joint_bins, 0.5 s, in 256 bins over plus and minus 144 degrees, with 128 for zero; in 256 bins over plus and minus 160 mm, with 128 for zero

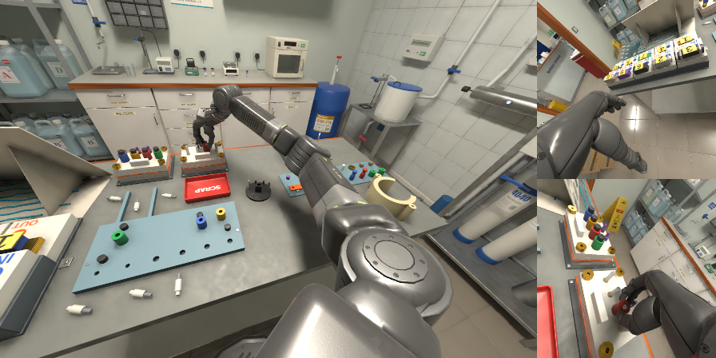R joints 81 46 -53 61 72 -69 -6, 669 -376 98, 3 1 -100, 97 25 3, 17, tips 15 31 124, 24 63 125, 7 64 125, -10 43 56, -22 42 51. L joints 74 112 -23 101 110 -96 2, 261 523 329, -1 0 -100, -100 0 1, 96, tips 15 12 123, 21 -106 124, 4 -106 125, -13 -107 122, -28 -104 102. Torso joints 229. Base. Head -48 38. Camera 100 -64 474, 46 -59 -66, -74 -67 8

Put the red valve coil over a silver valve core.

127 128 128 128 128 128 128 62 127 115 131 129 136 130 128 137 130 128 128 128 128 128 128 128 128 128 128 128 128 128 255 128 128 128 128 128 128 128 128 128 128 128 128 128 128 128 128 128 128 128 128 128
